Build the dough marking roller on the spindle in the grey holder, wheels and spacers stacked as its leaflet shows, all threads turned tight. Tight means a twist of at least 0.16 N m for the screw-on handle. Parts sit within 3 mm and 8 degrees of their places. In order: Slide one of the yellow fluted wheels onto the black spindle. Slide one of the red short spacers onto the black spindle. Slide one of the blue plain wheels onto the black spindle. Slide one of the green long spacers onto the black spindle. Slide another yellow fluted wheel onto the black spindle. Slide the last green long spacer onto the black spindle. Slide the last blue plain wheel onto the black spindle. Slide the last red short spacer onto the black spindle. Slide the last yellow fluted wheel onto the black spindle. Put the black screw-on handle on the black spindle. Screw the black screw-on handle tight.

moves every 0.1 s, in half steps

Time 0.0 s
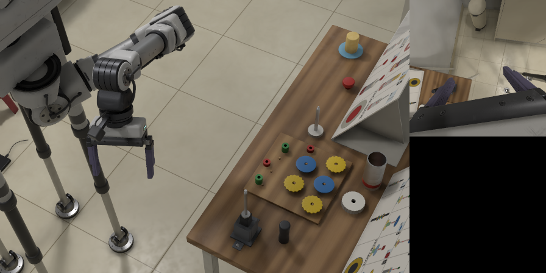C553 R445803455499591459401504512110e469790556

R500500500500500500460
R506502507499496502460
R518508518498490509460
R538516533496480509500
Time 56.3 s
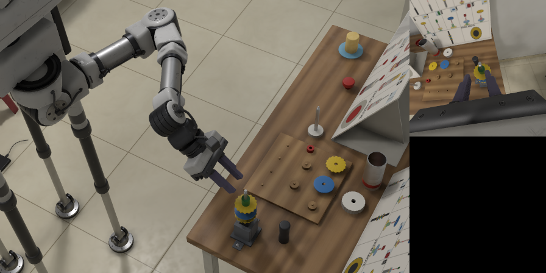C553 R505837469564571469457500410032e460809576

R523474581500492500500e448492558
R554498582499490498500
R572516571499490498500
R581532560500490500500
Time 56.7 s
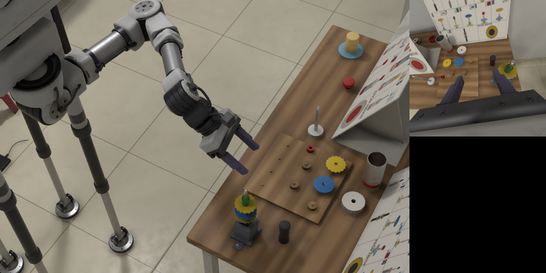C553 R517836486566570474463500407066e450810585

R585538551499492498500
R585544543499492498500
R586548534499490498500
R586554526499490498500
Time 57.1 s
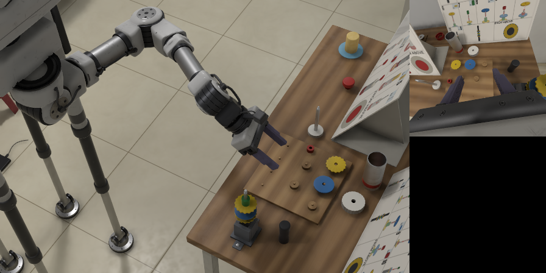C553 R535846495568570478469500405066e450817586

R586558517499492498500
R584562512499492498500
R580566504501490498500
R572570498499490498500
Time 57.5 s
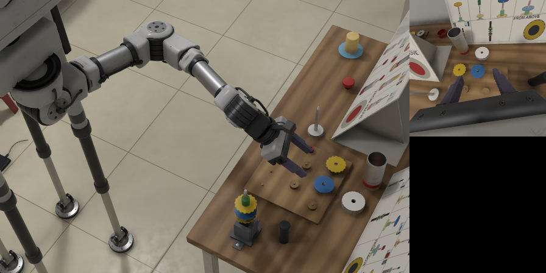C553 R552859497570569483476500403066e455824579

R565568494499492496500e528530461
R546558495499494498500
R529540494499496498500
R513520494
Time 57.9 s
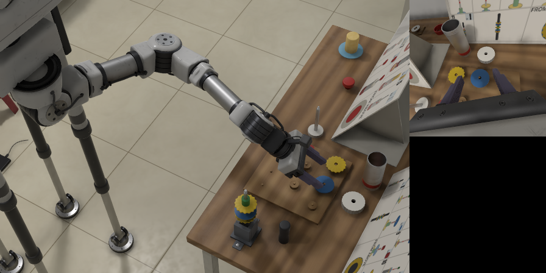C553 R561870496571569485479500402066e459829573

hold
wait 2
R500500500
R504506499
R508518500
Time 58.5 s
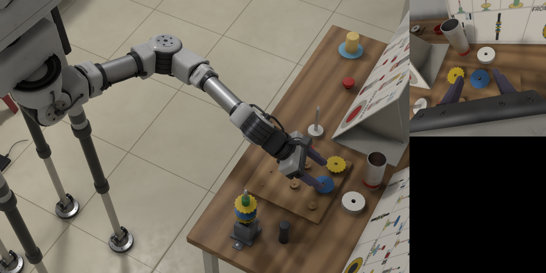C553 R561871496571568485479500402066e460830572

R512532499
R514540498
R510538497
R506530500
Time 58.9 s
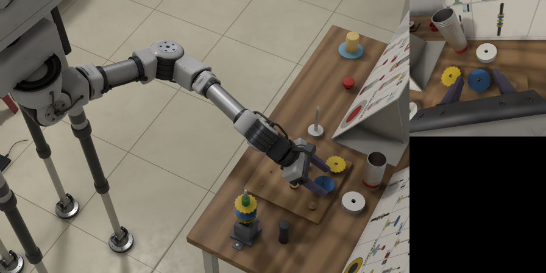C553 R564878495571568485479500402066e460834570

R502520499
R500510500
hold
hold
